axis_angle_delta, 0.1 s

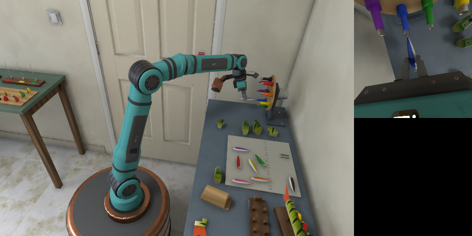R 637 520 108, 34 -1 -94, 2 -100 2, 18. Base. Camera 518 -733 875, -18 77 -61, 97 22 0

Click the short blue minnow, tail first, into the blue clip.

position: 0.7 0.0 0.0; rotation: 0.30 -0.84 -0.45 0.1; gripper: 0.0
base: 0.0 0.0 0.0
